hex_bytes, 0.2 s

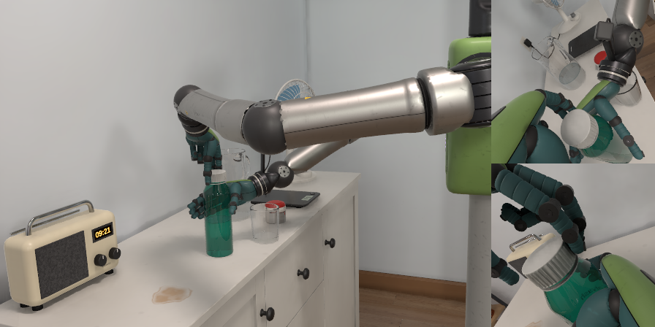R -102 372 1325, -44 34 -83, -88 1 47, 96, tips 16 -13 123, 21 106 124, 4 106 125, -12 107 122, -28 104 102. L -98 289 1337, 0 100 1, -14 1 -99, 79, tips 16 0 124, 24 -93 126, 6 -94 125, -10 -41 66, -22 -39 59. Camera 499, -1 19 98, 100 5 0

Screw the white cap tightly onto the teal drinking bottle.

80080080080080080000D8008008008008008008008008008008008008008008007FF8007E68008008002DA800800800800800800800800800800800800800800800
